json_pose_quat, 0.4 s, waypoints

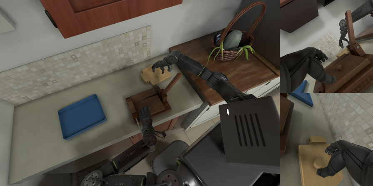R 643 -227 25, 0 0 -100, 83 56 0, 56, tips 12 5 104, 18 73 106, 3 74 105, -10 74 102, -23 75 91. L 405 56 77, 50 -37 -78, -74 29 -61, 56, tips 12 -5 105, 17 -73 106, 3 -74 106, -11 -74 103, -23 -76 91. Base. Camera 162 234 862, 43 -25 -87, -59 -80 -7
{"right": {"position": [0.643, -0.227, 0.025], "rotation": [0.000, 0.470, 0.883, -0.001], "gripper": 0.056, "thumb": [0.012, 0.005, 0.104], "index": [0.018, 0.073, 0.106], "middle": [0.003, 0.074, 0.105], "ring": [-0.010, 0.074, 0.102], "little": [-0.023, 0.075, 0.091]}, "left": {"position": [0.405, 0.056, 0.077], "rotation": [0.115, -0.508, 0.795, -0.309], "gripper": 0.056, "thumb": [0.012, -0.005, 0.105], "index": [0.017, -0.073, 0.106], "middle": [0.003, -0.074, 0.106], "ring": [-0.011, -0.074, 0.103], "little": [-0.023, -0.076, 0.091]}, "base": [0.000, 0.000, 0.000]}

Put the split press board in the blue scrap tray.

{"right": {"index": [0.018, 0.074, 0.106], "middle": [0.003, 0.073, 0.105], "little": [-0.023, 0.076, 0.091]}, "left": {"position": [0.442, 0.023, 0.072], "rotation": [0.016, -0.634, 0.767, -0.097]}}
